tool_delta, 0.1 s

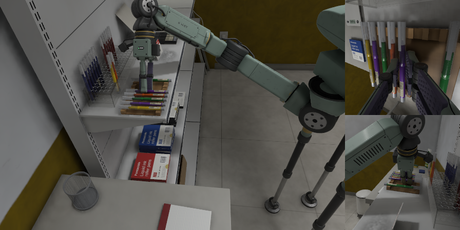R -125 468 654, -8 85 -52, 12 53 84, 11. Base. Camera 728, -5 68 74, 100 7 0

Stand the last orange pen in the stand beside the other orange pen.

R500499498500500500497 B500500500
